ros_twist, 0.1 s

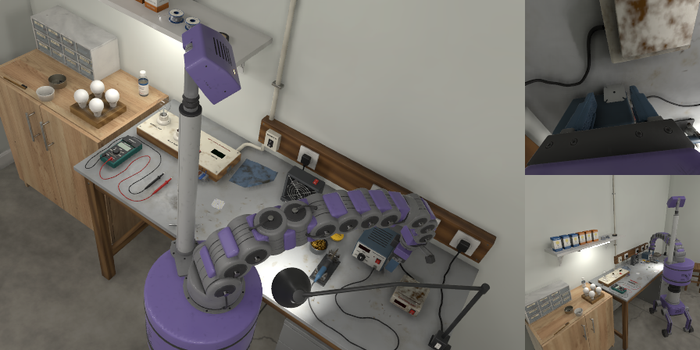R 704 46 63, -6 8 -100, -77 -64 0, 60. Base. Camera -214 -733 1474, 29 64 -71, 95 -28 13

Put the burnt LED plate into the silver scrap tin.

twist: {linear: {x: -0.010, y: 0.009, z: -0.075}, angular: {x: 0.00, y: 0.00, z: 0.00}}
gripper: {position: 0.060}
cmd_vel: {linear: {x: 0.000, y: 0.000}, angular: {z: 0.00}}
